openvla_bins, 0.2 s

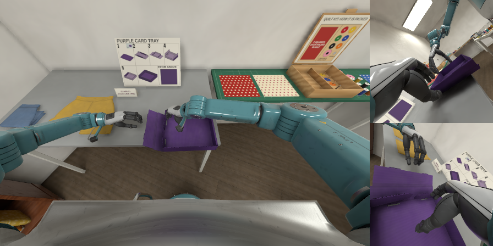R -51 0 620, -7 58 81, -67 -63 39, 85, tips 15 -3 125, 21 97 126, 4 97 126. L -241 2 622, 68 29 68, -70 53 48, 36, tips 15 -21 125, 21 -72 125, 4 -72 125. Base. Head 0 55. Camera 600, 0 -57 -82

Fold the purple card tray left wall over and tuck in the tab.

141 128 129 130 116 107 226 128 128 128 128 128 128 128 128 128 128 128 128 128 128 128 97 128 128 128 128 128 128 128 128 128 128 128 128 128 128
